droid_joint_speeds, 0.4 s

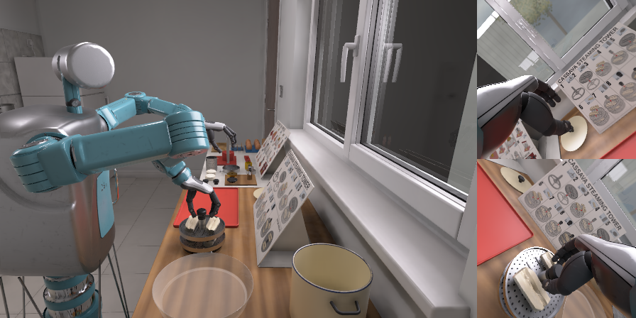R joints 114 10 -116 120 56 -84 120, 442 -25 118, 1 -7 -100, 100 -6 2, 42, tips 15 18 124, 21 75 125, 4 75 125. L joints 127 67 -116 122 -137 39 -115, 577 241 271, 42 -13 -90, -86 26 -44, 44, tips 15 -17 124, 21 -76 125, 4 -76 125. Torso joints 241. Base. Camera 341 -912 573, 23 93 -29, 97 -24 1

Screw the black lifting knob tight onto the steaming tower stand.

[0.26, 0.56, -0.41, 0.12, -0.42, 1.69, -1.74, 0.57, 0.000, 0.000, 0.000, 0.000, 0.000, 0.000, 0.000, 0.000, 0.000, -0.01, 0.00, 0.00, 0.00, -0.01, -0.01, 0.00, 0.54, 0.000, 0.000, 0.000, 0.000, 0.000, 0.000, 0.000, 0.000, 0.000, 0.002, 0.000, 0.000, 0.000]
